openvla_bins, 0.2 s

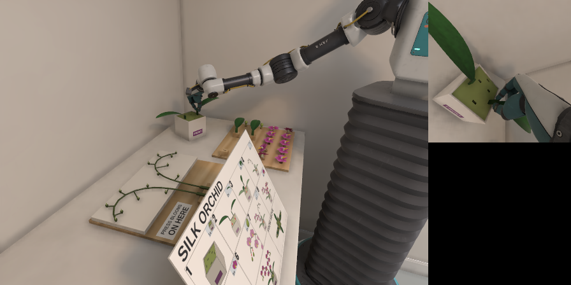R -83 -167 1181, 17 72 67, -74 -35 57, 0, tips 16 36 124, 16 58 125, 6 45 63, -10 43 56, -22 41 51. Base. Camera 1333, 2 -89 -46

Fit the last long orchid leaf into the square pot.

128 135 131 128 128 128 0 128 128 128 128 128 128 128 128 128 128 128 128 128 128 128 128 128 128
